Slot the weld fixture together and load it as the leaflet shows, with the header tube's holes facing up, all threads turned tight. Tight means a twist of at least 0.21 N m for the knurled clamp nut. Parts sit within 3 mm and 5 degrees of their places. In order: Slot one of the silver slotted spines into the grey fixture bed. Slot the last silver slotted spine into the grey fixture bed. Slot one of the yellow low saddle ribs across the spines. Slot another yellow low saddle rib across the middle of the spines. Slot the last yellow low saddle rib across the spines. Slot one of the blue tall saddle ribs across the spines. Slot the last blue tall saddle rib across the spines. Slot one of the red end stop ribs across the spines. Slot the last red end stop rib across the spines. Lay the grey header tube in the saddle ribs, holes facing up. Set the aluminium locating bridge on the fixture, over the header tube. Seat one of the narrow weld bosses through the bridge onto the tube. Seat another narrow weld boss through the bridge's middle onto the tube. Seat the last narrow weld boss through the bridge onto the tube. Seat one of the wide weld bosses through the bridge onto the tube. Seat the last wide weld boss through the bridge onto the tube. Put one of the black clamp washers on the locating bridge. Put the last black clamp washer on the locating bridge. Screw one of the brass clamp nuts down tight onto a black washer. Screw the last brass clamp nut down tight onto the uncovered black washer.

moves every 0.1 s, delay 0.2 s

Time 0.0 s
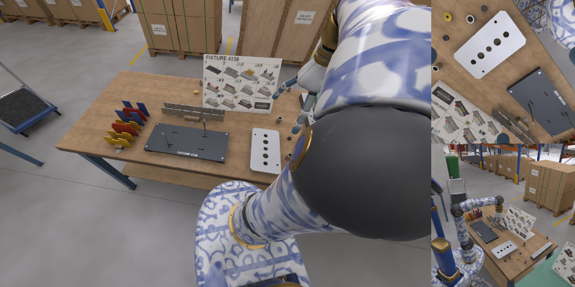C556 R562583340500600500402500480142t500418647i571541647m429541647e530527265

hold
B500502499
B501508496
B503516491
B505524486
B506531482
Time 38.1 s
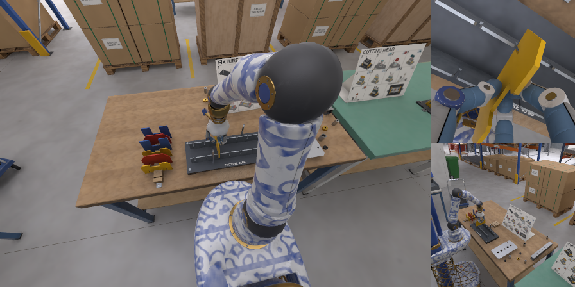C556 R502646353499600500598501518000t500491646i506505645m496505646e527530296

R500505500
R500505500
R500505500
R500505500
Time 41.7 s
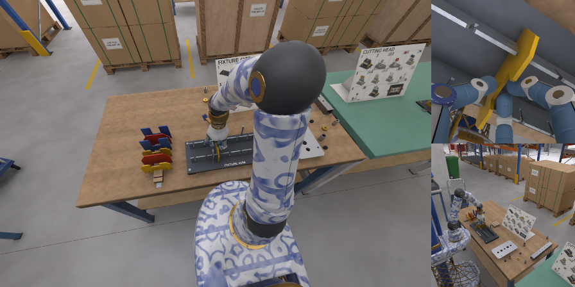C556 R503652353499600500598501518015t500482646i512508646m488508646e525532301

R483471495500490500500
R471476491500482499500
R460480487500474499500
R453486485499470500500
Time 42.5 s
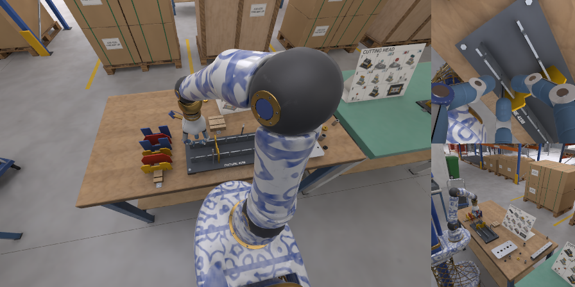C556 R478633345500600500575500566021t500482646i516509647m484510646e524529290

R449501484500467501500
R449503483500467501500
R449504483500467500500
R451507484500469500500
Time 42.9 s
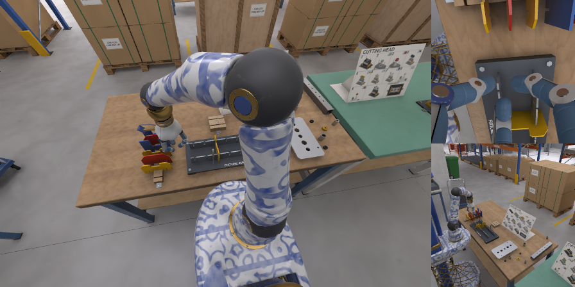C556 R457633337500600500536499593021t500482646i516509647m484510646e517532296

R455510486499471501500
R466513489499477501500
R476516493500484501500
R487517495501492501500
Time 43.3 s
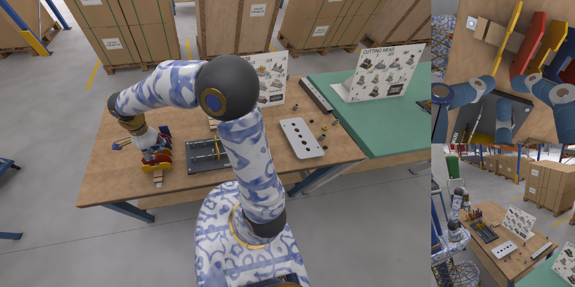C556 R437636331501600500492500600021t500482646i516509647m484510646e506538303

R495516498
R500510500
hold
hold
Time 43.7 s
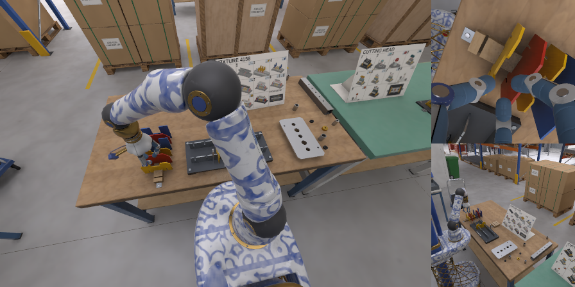C556 R432643329500600501482500598021t500482646i516509647m484510646e500542306

hold
R500507500499499500500
R501516499
R501524499
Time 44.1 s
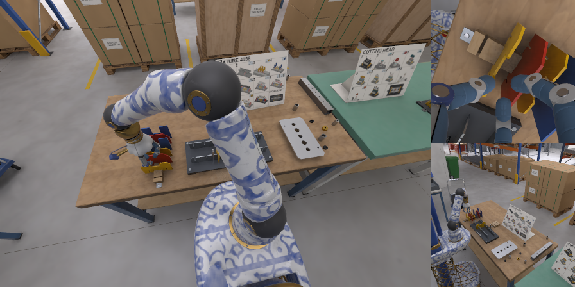C556 R432644329500600501482499598021t500482646i516509647m484510646e500542307

R501528499e493510511
R501530500
R500528500
R500523499
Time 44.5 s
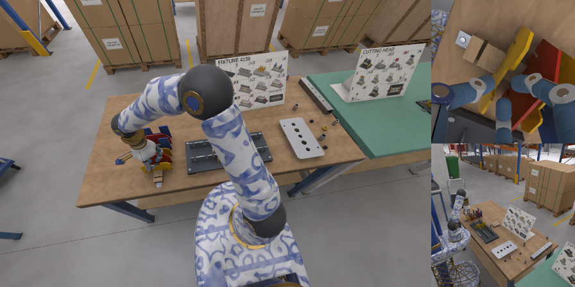C556 R433654329500600500481500598021t500482646i516509647m484510646e497545310

R501517499
R501508500
R500502500
hold
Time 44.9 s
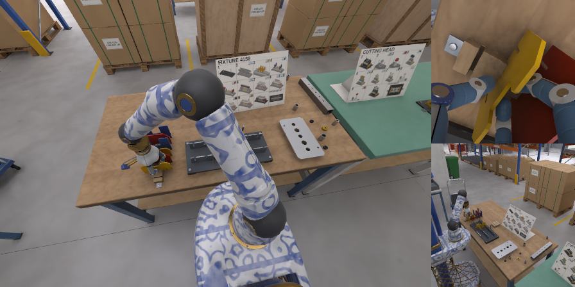C556 R433663329500600500481501598021t500482646i516509647m484510646e494549313

hold
Rt500504500i496497500m503498500
hold
Rt500504500i496497500
Rt500504501i495497500m503498501
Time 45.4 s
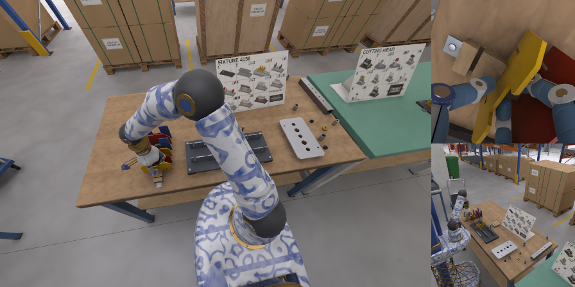C556 R433663329500600500481500598017t500484646i514508647m485509646e494549313

Rt500504501i495497500m503498501
R500500500t500505500i495497500m504497500
Rt500501499i494497499m505497499
Ri494496499m505497499
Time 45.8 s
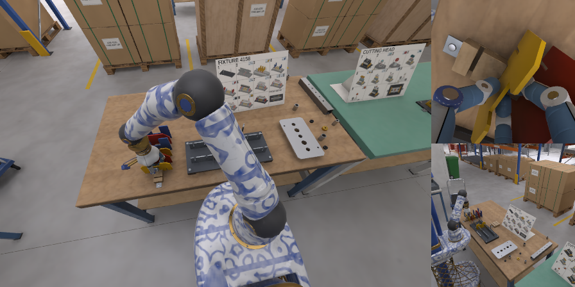C556 R433663329500600500481500598008t500488647i510506647m489507647e494549313

Rt500512494i487491492m512493493
Rt500523487i478486481m521487483
Rt500530480i470481470m530482472
Rt500528481i472481471
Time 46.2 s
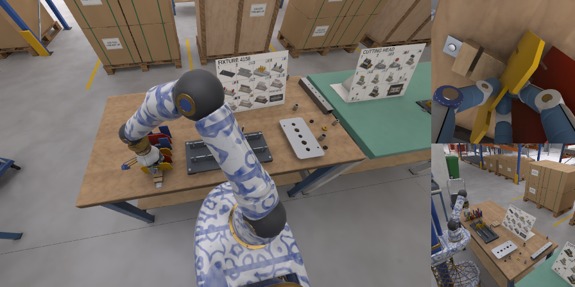C556 R433663329500600500481500598001t500489647i505504647m493505646e494549313

R500494500t500527482i472481473m528483474
R500484500
R500473500i471481471
R501463501
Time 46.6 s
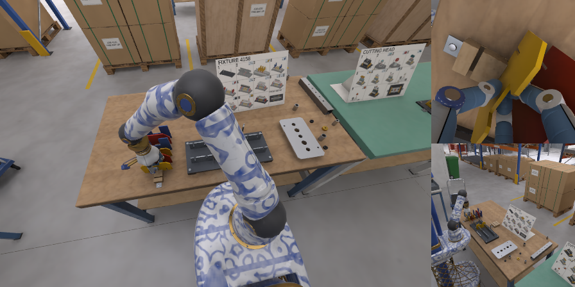C556 R433662329500600500481500598000t500491646i504504646m494505645e494549313

R507459502500496500500
R516459505500491500500
R526462508499486500500
R536464512499481500500
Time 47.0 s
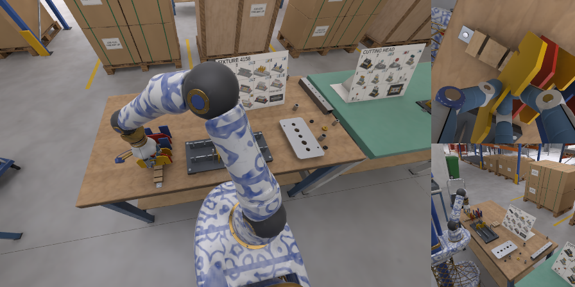C556 R435647329500600500478500597000t500491646i504505646m494505645e500543309

R544467514500476500500
R548470515500474500500
R549473515500473499500
R550475516499473499500
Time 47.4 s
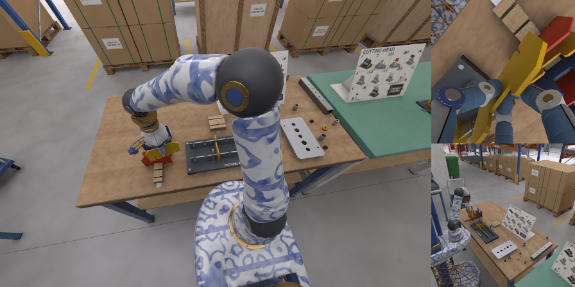C556 R450633334499600500451499587000t500491646i504505646m494505645e513535302

R551476516499472499500
R552478516500472499500
R552481515500472499500
R551484515500472499500
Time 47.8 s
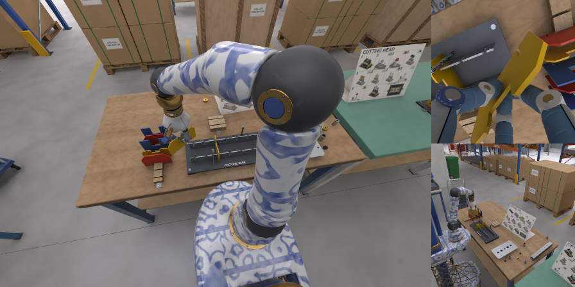C556 R470623341499600500421499561000t500491646i504505646m494505645e525529292

R551488516500472499500
R551492516500472499500
R550500516500473500500
R547510515500474500500
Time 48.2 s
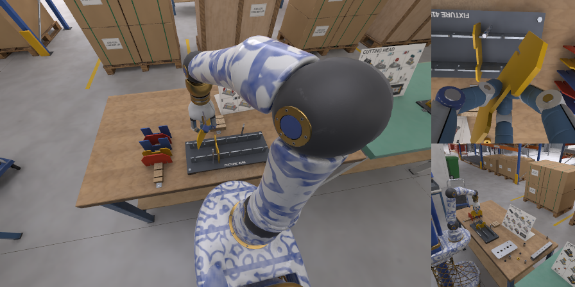C556 R491617348499600500403499526000t500491646i504505646m494505645e529527282

R541522513500478499500
R532532509500482499500
R522539506500488499500
R514542504500493499500
